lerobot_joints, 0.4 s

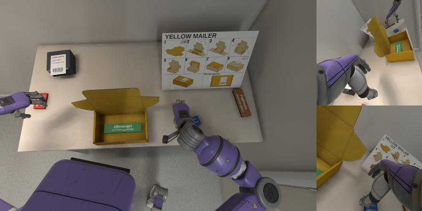R joints 84 58 -55 130 45 -79 53, 498 -168 937, 9 1 -100, 98 17 9, 72, tips 15 3 125, 21 90 126, 4 90 125, -12 91 122. L joints 42 68 15 99 96 -86 -36, 456 402 998, 7 -5 -100, -70 71 -9, 60, tips 15 -10 124, 21 -84 125, 4 -84 125, -12 -85 122. Torso joints 389. Base. Camera 277 -100 1721, 32 2 -95, 9 -100 1
{"right_j1.pos": 84.1, "right_j2.pos": 58.0, "right_j3.pos": -54.8, "right_j4.pos": 129.6, "right_j5.pos": 44.8, "right_j6.pos": -79.1, "right_j7.pos": 53.3, "right_grip.pos": 75, "right_thumb_x.pos": 15.4, "right_thumb_y.pos": 3.4, "right_thumb_z.pos": 124.6, "right_index_x.pos": 21.5, "right_index_y.pos": 90.1, "right_index_z.pos": 125.7, "right_middle_x.pos": 4.3, "right_middle_y.pos": 89.8, "right_middle_z.pos": 125.4, "right_ring_x.pos": -12.4, "right_ring_y.pos": 90.6, "right_ring_z.pos": 121.6, "left_j1.pos": 41.9, "left_j2.pos": 67.8, "left_j3.pos": 15.3, "left_j4.pos": 99.4, "left_j5.pos": 96.3, "left_j6.pos": -86.3, "left_j7.pos": -35.5, "left_grip.pos": 62, "left_thumb_x.pos": 14.7, "left_thumb_y.pos": -9.6, "left_thumb_z.pos": 124.1, "left_index_x.pos": 21.0, "left_index_y.pos": -84.0, "left_index_z.pos": 125.5, "left_middle_x.pos": 3.8, "left_middle_y.pos": -84.2, "left_middle_z.pos": 125.1, "left_ring_x.pos": -12.4, "left_ring_y.pos": -84.7, "left_ring_z.pos": 121.7, "t1.pos": 388.5, "forward.pos": 0.0, "left.pos": 0.0, "turn_left.pos": 0.0}

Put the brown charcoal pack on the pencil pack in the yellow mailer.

{"right_j1.pos": 84.2, "right_j2.pos": 57.9, "right_j3.pos": -54.8, "right_j4.pos": 129.5, "right_j5.pos": 44.9, "right_j6.pos": -79.1, "right_j7.pos": 53.2, "right_grip.pos": 75, "right_thumb_x.pos": 15.5, "right_thumb_y.pos": 3.2, "right_thumb_z.pos": 124.5, "right_index_x.pos": 21.4, "right_index_y.pos": 90.3, "right_index_z.pos": 125.6, "right_middle_x.pos": 4.3, "right_middle_y.pos": 90.0, "right_middle_z.pos": 125.4, "right_ring_x.pos": -12.4, "right_ring_y.pos": 90.8, "right_ring_z.pos": 121.6, "left_j1.pos": 42.0, "left_j2.pos": 67.8, "left_j3.pos": 15.1, "left_j4.pos": 99.3, "left_j5.pos": 96.3, "left_j6.pos": -86.2, "left_j7.pos": -35.5, "left_grip.pos": 62, "left_thumb_x.pos": 14.8, "left_thumb_y.pos": -9.4, "left_thumb_z.pos": 124.1, "left_index_x.pos": 21.0, "left_index_y.pos": -84.1, "left_index_z.pos": 125.5, "left_middle_x.pos": 3.8, "left_middle_y.pos": -84.4, "left_middle_z.pos": 125.1, "left_ring_x.pos": -12.4, "left_ring_y.pos": -84.9, "left_ring_z.pos": 121.7, "t1.pos": 388.5, "forward.pos": 83.8, "left.pos": -6.0, "turn_left.pos": -12.9}
